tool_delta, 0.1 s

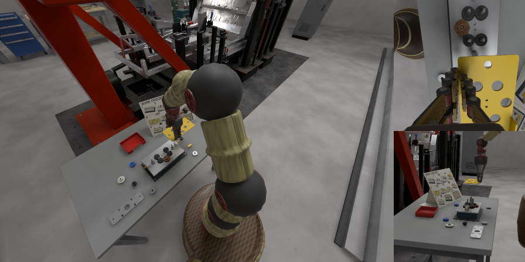R -125 682 520, -1 100 -1, -71 0 70, 3. Base. Camera 924, 0 77 64, 100 0 0

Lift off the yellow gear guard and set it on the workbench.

R434500505500498500497 B500500500
